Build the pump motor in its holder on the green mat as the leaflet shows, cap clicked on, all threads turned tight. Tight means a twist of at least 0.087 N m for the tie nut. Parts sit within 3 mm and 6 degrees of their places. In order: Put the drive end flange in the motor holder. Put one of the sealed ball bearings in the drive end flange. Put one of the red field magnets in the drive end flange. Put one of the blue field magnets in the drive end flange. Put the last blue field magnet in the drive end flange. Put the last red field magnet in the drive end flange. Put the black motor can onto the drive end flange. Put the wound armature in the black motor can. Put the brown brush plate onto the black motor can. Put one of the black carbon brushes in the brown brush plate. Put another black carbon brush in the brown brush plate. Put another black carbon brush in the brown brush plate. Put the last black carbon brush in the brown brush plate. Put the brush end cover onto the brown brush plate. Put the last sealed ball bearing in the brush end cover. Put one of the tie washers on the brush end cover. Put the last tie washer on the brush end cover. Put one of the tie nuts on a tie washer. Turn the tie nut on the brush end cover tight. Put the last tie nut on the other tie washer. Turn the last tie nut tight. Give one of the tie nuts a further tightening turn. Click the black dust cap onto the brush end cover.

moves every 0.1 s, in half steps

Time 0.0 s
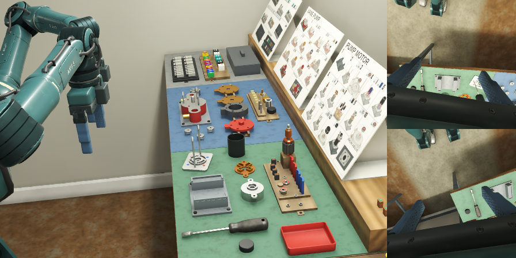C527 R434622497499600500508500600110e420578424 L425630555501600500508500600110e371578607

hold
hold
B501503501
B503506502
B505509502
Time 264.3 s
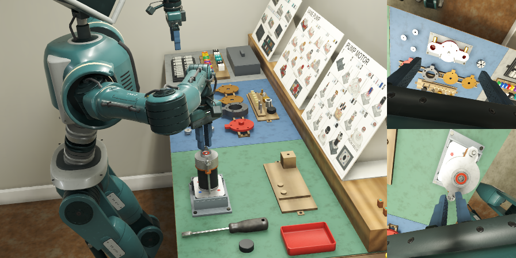C527 R493671569499600500431499428016e476607496 L472635707501600501485499599110e402584735

R500500500500378500500
R500500500500380500500e499500498
R500500500500380500500
R500500500500378500500
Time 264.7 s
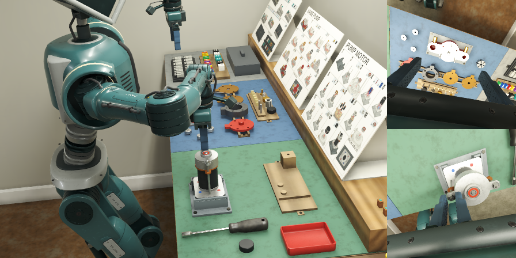C527 R492671569499600499511500401016e476608496 L472635707501600501485499599110e402584735

R500500500501386502494e499500498
R500500500501428502500
R500500500500472500496
R500500500
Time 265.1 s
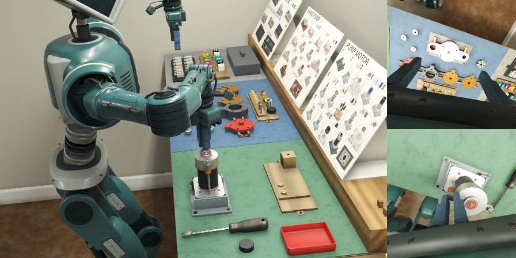C527 R492671569499600499561500421010e476608496 L472635707501600501485499599110e402584735

R500500500500508500497
R500500500500550500497
R500500500500594500500
R500500500500616500500
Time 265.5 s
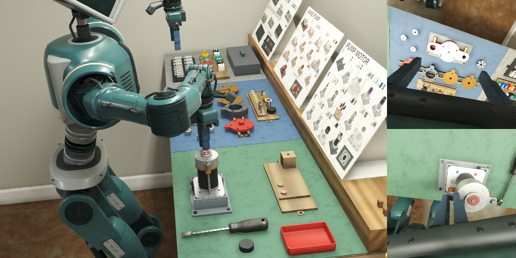C527 R492671569499600500531500405009e476609496 L472635707501600501485499599110e402584735

R500500500500620500500e500496500
R500500500500620500500
R500500500499622498500
R500500500500622500500e499494503
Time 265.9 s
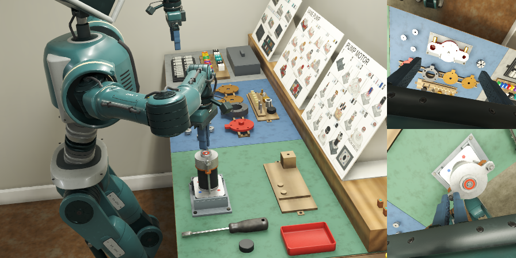C527 R492671569499600500448500415009e476609496 L472635707501600501485499599110e402584736

R500500500500620500500
R500500500498620501500
R500500500498620501500e501492502
R499500498500622500500
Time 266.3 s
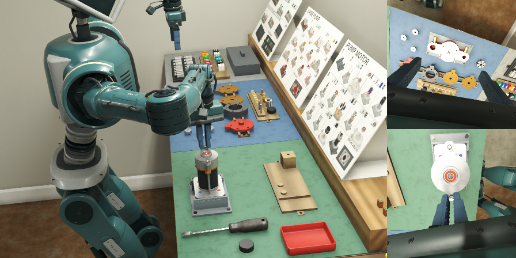C527 R493671569499600500401499485009e476607496 L472635707501600501485499599110e402584735

R499500498500622500500
R499500498500622500500
R500500500500620500500e501492502
R500500500500620500500
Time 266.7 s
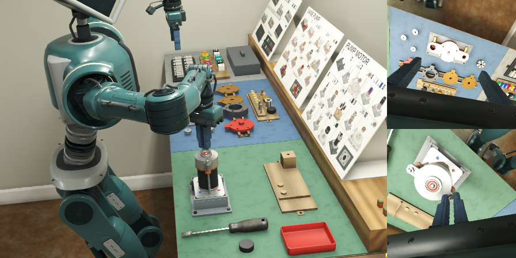C527 R493671569499600500425499566009e475607496 L472635707501600501485499599110e402584735

R500500500500620500500
R499500498499622503500e501496502
R499500498501622502500
R500500500500622500500
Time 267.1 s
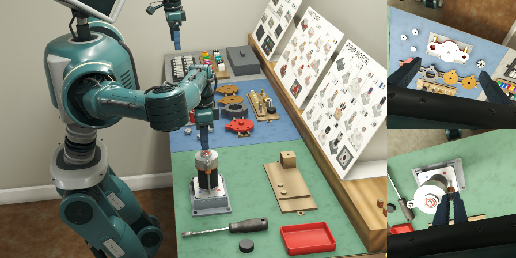C527 R493671569499600500503500600009e475606496 L472635707501600501485499599110e402584736

R500500500500620500500e499490503
R498500501498620501500
R498500501498622501500
R500500500500622500500
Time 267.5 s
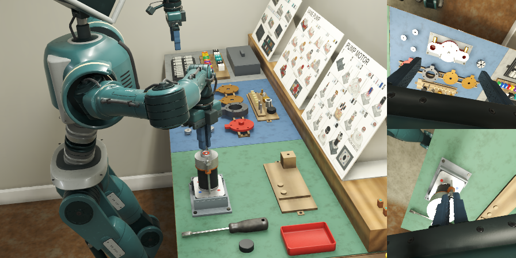C527 R493671569499600499578501562009e476604497 L473635707501600501485499599110e402584735

R500500500500612500500
R500500500500572500500e498492501
R500500500500530500500
hold
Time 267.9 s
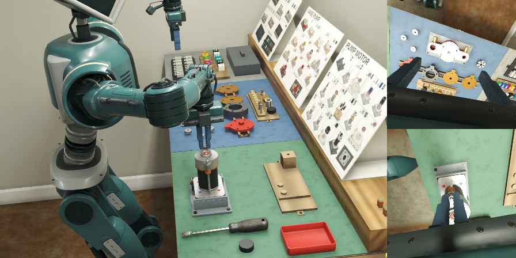C527 R493671569499600500599501513009e475603497 L472635707501600501485499599110e402584735

hold
R500500500500500500507
hold
hold
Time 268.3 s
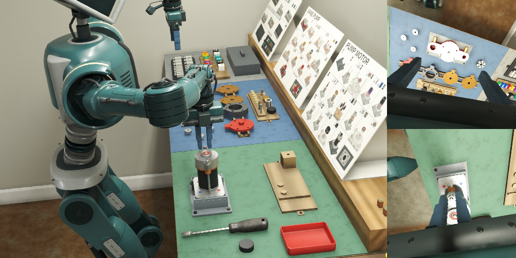C527 R493671569499600500599501513016e475603497 L472635707501600501485499599110e402584735

hold
R500500500500492500500
R500500500500460500500
R500500500500426500500
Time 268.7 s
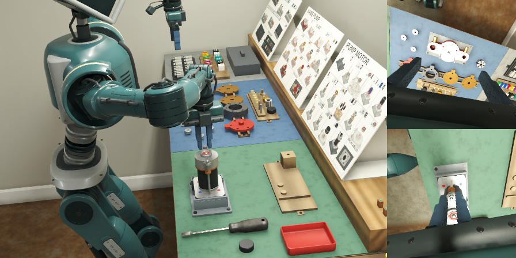C527 R493671569499600500597501524016e475604497 L472635707501600501485499599110e402584735

R500500500500408500500
R500500500500404500500
R500500500500404500500e500498500
R500500500500410500494
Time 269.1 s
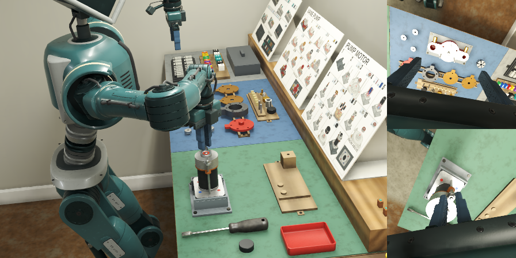C527 R493671569499600500561501579016e475605497 L472635707501600501485499599110e402584735

R500500500500442500500
R500500500500478500496
hold
R500500500500506500497
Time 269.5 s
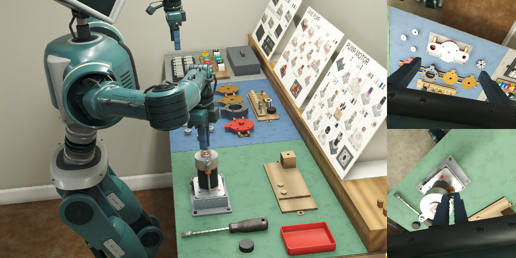C527 R493671569499600500538501592010e475605497 L472635707501600501485499599110e402584735

R500500500500534500497
R500500500500566500497
R500500500500584500500
R500500500500582500500e498490501
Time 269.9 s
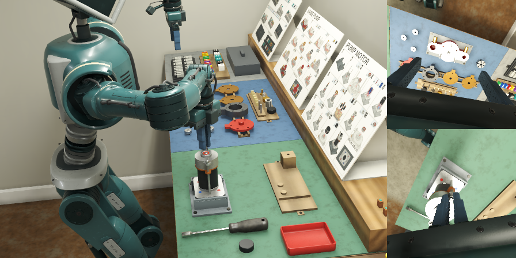C527 R493671569499600500570501571009e476605496 L472635707501600501485499599110e402584735

R500500500500554500500
R500500500500522500500
hold
hold
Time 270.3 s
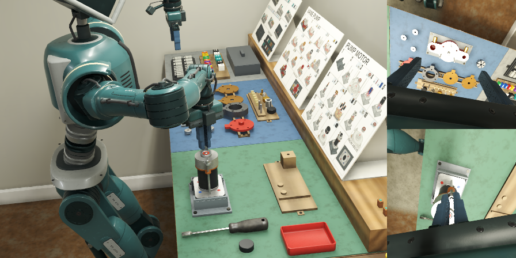C527 R493671569499600500585501552009e475604497 L472635707501600501485499599110e402584735

R500500500500524500500
R500500500500548500500
R500500500500560500500
R500500500500558500504
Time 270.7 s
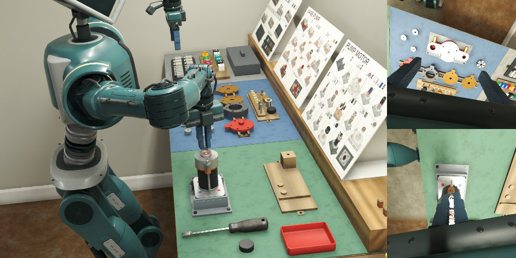C527 R493671569499600500596501528010e475604497 L472635707501600501485499599110e402584735

R500500500500538500500
hold
hold
hold
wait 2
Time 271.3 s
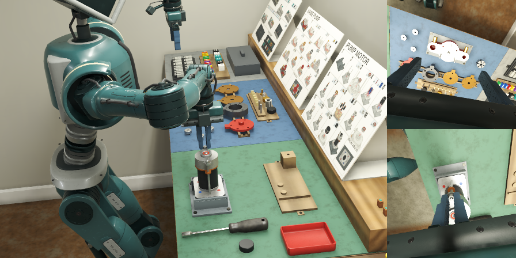C527 R493671569499600500599501512010e475604497 L472635707501600501485499599110e402584735

R500500500500500500510
R500500500500500500507
hold
hold
R500496500
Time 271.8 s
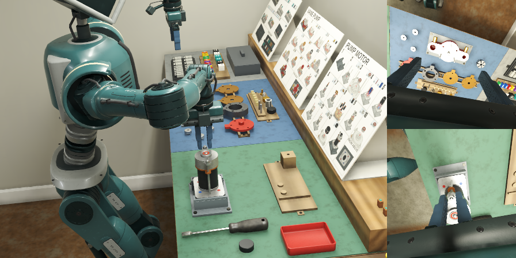C527 R493671569499600500599501512017e475604497 L472635707501600501485499599110e402584735

R499488498500496500500
R500480494500488500500
R500478489500478500500
R501482480500462500500
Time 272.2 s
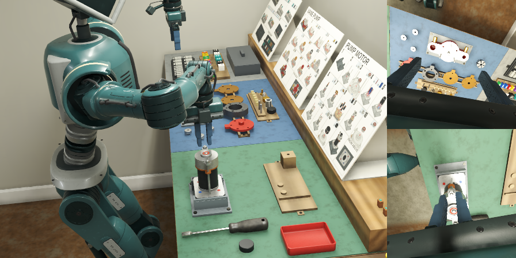C527 R493668568499600500598501520017e474604495 L472635707501600501485499599110e402584735

R502490471500446500500
R502496465500434500500e470508475
R503500461500426500500
R502500459500422500500
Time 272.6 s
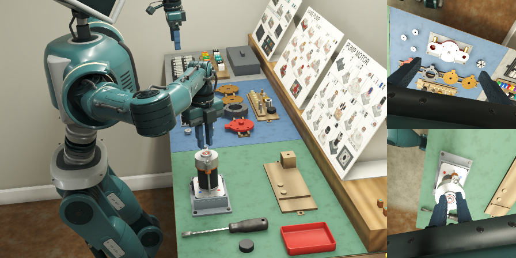C527 R493666561499600500580501560017e468606490 L472635707501600501485500599110e402584735

R502500459500420500500
R503502461499422498500
R503502463497426499500
R503506467498436501500
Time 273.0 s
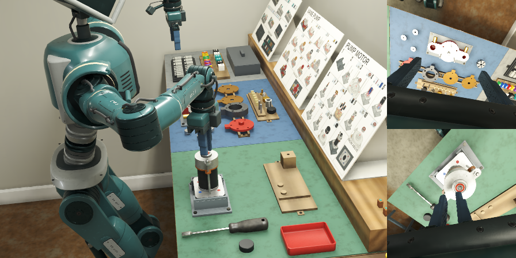C527 R494667552500600500536500593017e460610485 L472635707501600501485500599110e402584735

R504512475500452500500
R500520483500468500500
R499522492500482500500
R501518496500492500500
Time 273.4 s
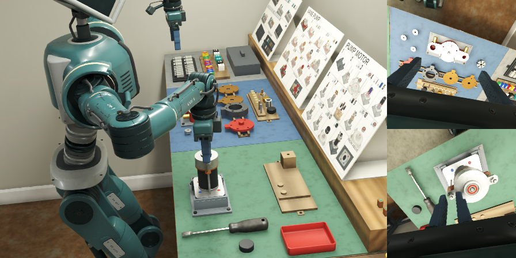C527 R494670548499600500510500599017e457613483 L472635707501600501485500599110e402584735

hold
R500502500500500500493
hold
hold
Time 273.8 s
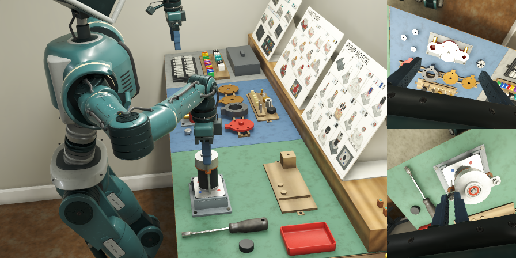C527 R494671548499600500509500600010e457613483 L472635707501600501485499599110e402584735

R500500500498500501497
hold
R500500500500500500497
R500500500500516500497
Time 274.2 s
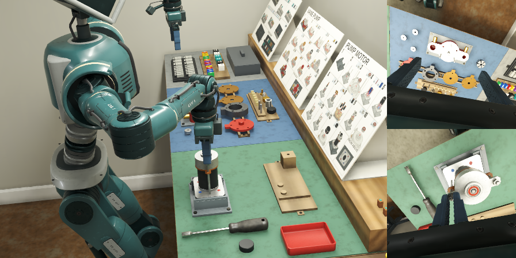C527 R494671548499600500509501600009e457613483 L472635707501600501485499599110e402584735

R500500500500542500497e501490502
R500500500500562500500
R500500500500570500500
R500500500500570500500
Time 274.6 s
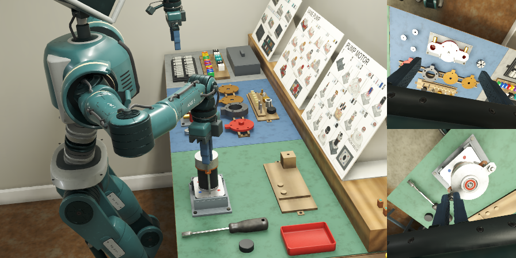C527 R494671548499600500545501589009e457612483 L472635707501600501485499599110e402584736

R500500500500570500500
R500500500500572500500
R500500500500572500500
R500500500499556498500
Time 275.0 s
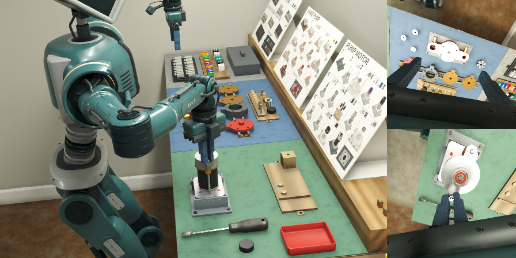C527 R494671548499600500583501556010e457613483 L472635707501600501485499599110e402584736

R502500499499528498504
R500500500500508500500
hold
hold
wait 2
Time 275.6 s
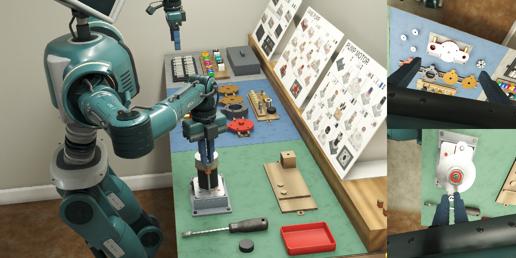C527 R494671548499600499589501545010e457613483 L472635707501600501485499599110e402584736

R500500500500500500510
R500500500500500500507
hold
hold
R500494500
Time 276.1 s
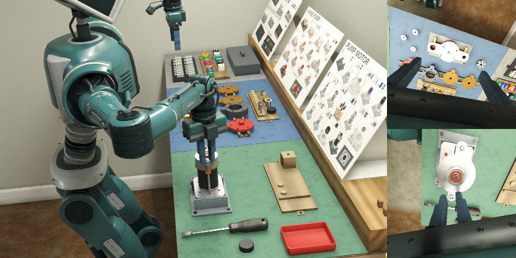C527 R494671548499600500589501545017e457613483 L472635707501600501485499599110e402584736

R500484500
R502474495
R505468490
R510478475500498500533
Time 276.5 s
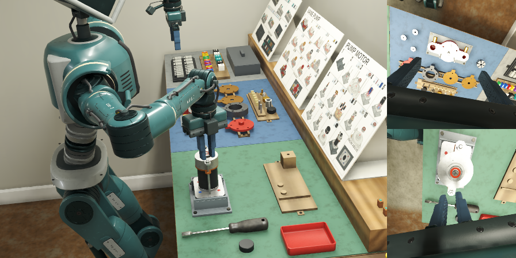C527 R494666547500600499589501545017e456612483 L472635707501600501485499599110e402584736

R517500460
R526526444500496500500
R530546432500494500500
R534560424500494500500
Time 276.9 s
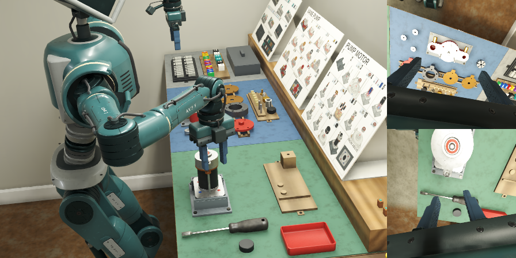C527 R499670536499600500588501548049e450616480 L472635707501600501485500599110e402584736

R536564419500494500500
R538564418500494500500
R536564419498494501500
R536564419497494499500
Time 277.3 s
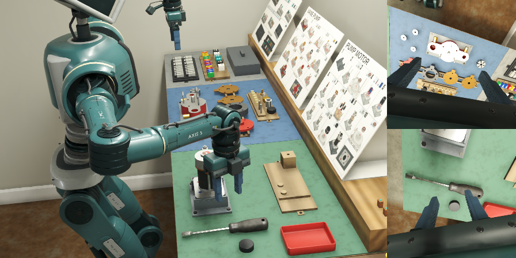C527 R507684519499600500586501552050e445619479 L472635707501600501485500599110e402584736

R536566419499494498500
R533564426499494498500
R526558444
R519548463500498500500
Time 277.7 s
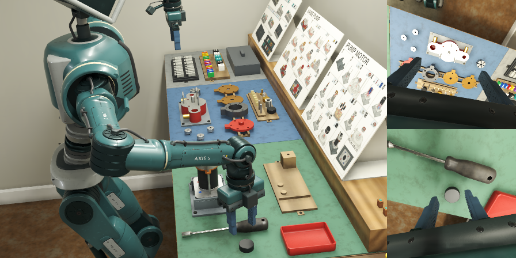C527 R513698504499600499583501555050e447620479 L472635707501600501485499599110e402584736

R510534481500498500500
R504520492
hold
hold
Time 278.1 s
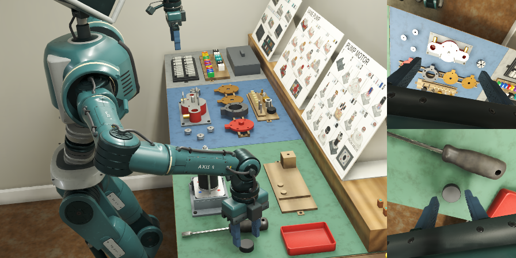C527 R515703501499600499583501556050e448621480 L472635707501600501485499599110e402584736

hold
R500504500
R500510500
R500518500
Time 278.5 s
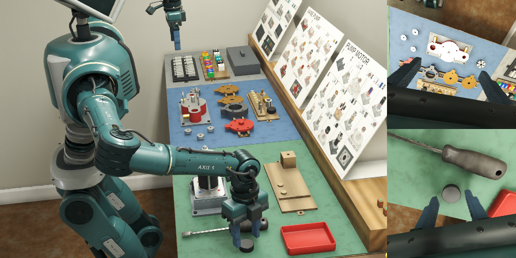C527 R515704501499600499583501556050e449621480 L472635707501600501485499599110e402584736

R500522500
R500520500
R499514498
hold
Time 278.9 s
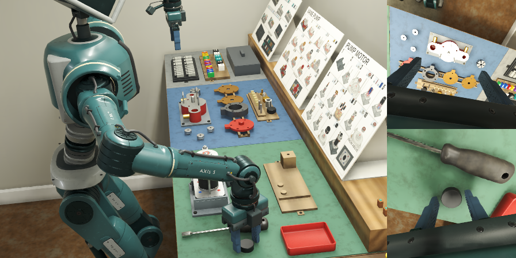C527 R514707501499600499583501556050e450621480 L472635707501600501485499599110e402584736

R500502500
R501500502499500498460
R501500502500500500460
R500500500500500500460
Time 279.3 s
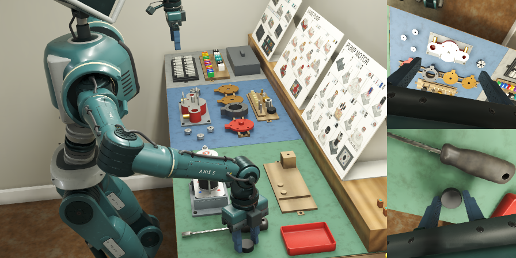C527 R515708502499600499583501556038e450621480 L472635707501600501485499599110e402584736

R500500500500500500462
R500498500
R499490498
R500478500
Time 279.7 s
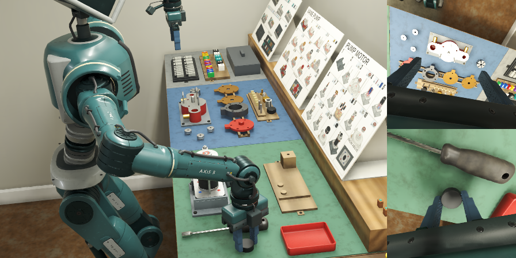C527 R514707501499600499583501556037e450621480 L472635707501600501485499599110e402584736

R499460503
R495446510500498500500
R489440527500496500500
R481440547500494500500
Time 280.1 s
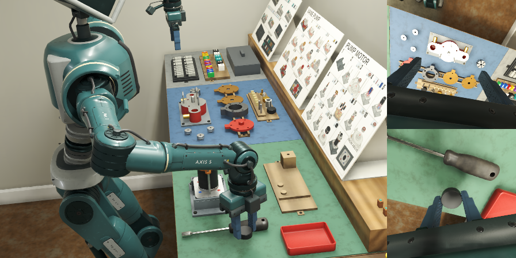C527 R514697504500600499582501557037e446620479 L472635707501600501485499599110e402584736

R475436566501492502500
R470434577501490502500
R470432581501488502500
R468432582500488500500
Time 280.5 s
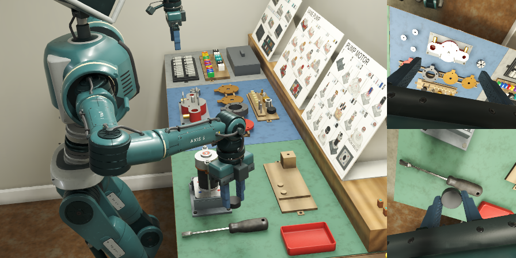C527 R508683519499600499578501562037e446619479 L472635707501600501485499599110e402584736

R469432584500490500500
R469432584501490502500
R470436581501490502500e537476514
R469442579501488502500e543468518
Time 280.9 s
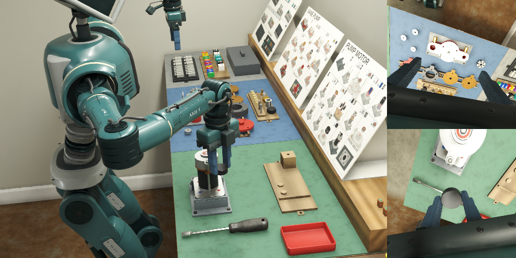C527 R502669537500600499573501568037e452616481 L472635707501600501485499599110e402584735

R470460581500488500500e549470523
R471480583500490500500
R474500575503492501500
R478510561503492501500
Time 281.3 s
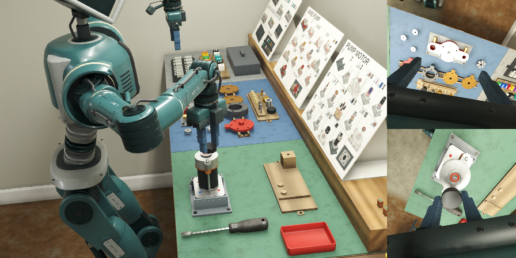C527 R495663553499600499568501573037e462611486 L472635707501600501485499599110e402584735

R486516539
R492518520500496500500
R496514508
hold
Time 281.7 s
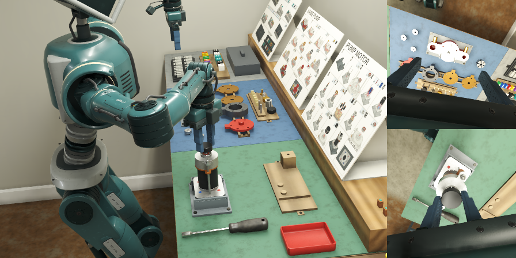C527 R493666559499600499566501575037e467610489 L472635707501600501485499599110e402584735

hold
hold
R501502497
R499506498
R500510500
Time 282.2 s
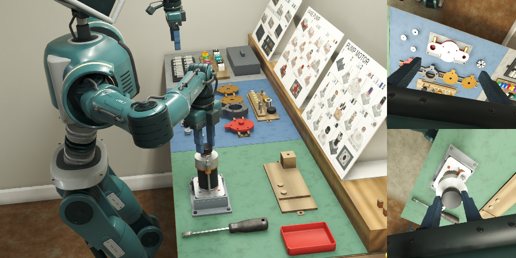C527 R493667559499600499566501575037e467611489 L472635707501600501485499599110e402584735

R500512500
R500512500
R500512500
R500512500
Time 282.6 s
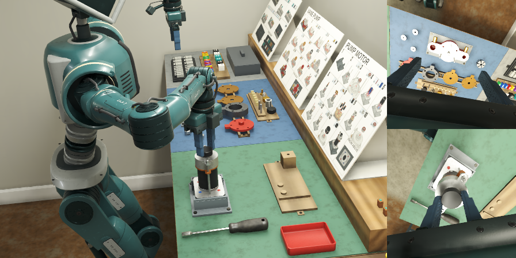C527 R493670559499600499566501576037e467611489 L472635707501600501485499599110e402584735

R500510500
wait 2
R500504500
R500508500
R500512500
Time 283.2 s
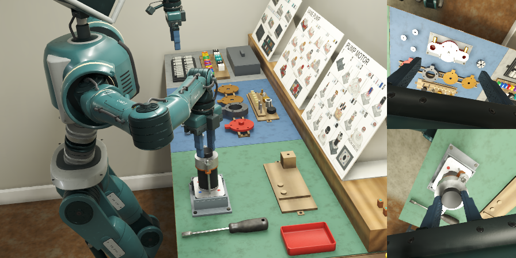C527 R493671559500600499566501576037e467612489 L472635707501600501485500599110e402584735

R500516500
R500518500
R500522500
R500524500
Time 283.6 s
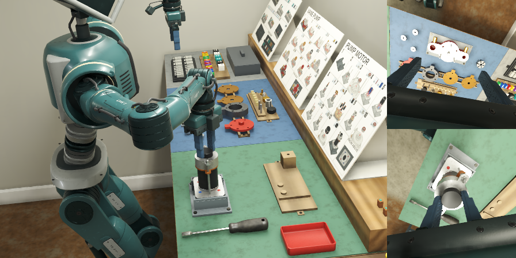C527 R493671559500600499566501575037e467612489 L472635707501600501485500599110e402584736

R500526500
hold
R500522500501500502500
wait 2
R500518500
R500514500
